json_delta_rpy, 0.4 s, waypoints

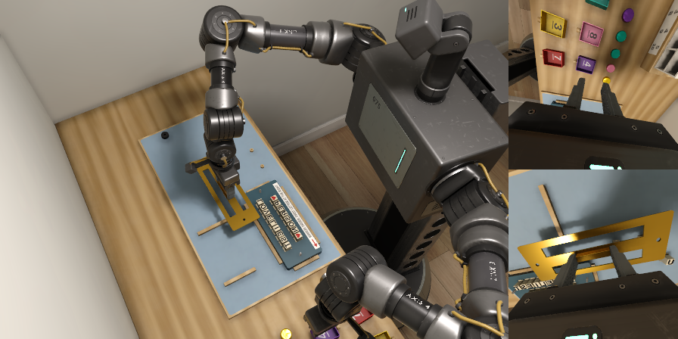R 509 -145 904, 0 0 -100, 16 -99 0, 60. L 420 330 998, 0 0 -100, 99 13 0, 31. Base. Camera 655 539 2061, -18 -51 -84, -94 34 -1

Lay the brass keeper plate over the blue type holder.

{"right": {"position": {"x": -87.8, "y": 101.6, "z": -2.3}, "rotation": {"roll": 0.0, "pitch": 0.1, "yaw": -0.5}, "grip": 0.45}, "left": {"position": {"x": -0.4, "y": 0.1, "z": -0.1}}}
